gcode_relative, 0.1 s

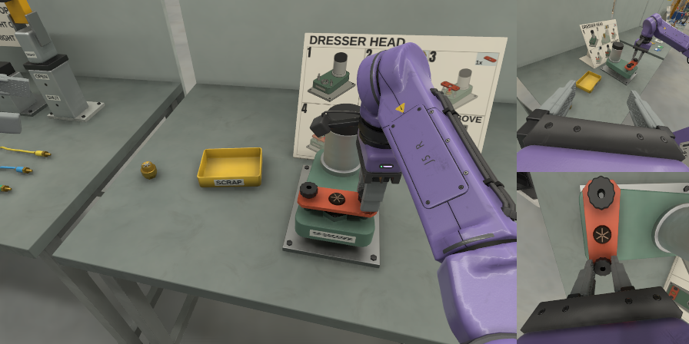R 472 -461 984, 0 0 -100, 100 7 0, 31. L 427 70 1172, 48 -79 -38, -87 -50 -5, 94. Base. Camera 71 -366 1391, 73 16 -67, 16 -98 -7

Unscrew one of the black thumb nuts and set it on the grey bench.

T1 G91 G1 X0.0 Y0.0 Z0.0 A0.0 B0.0 C6.6 S25.0
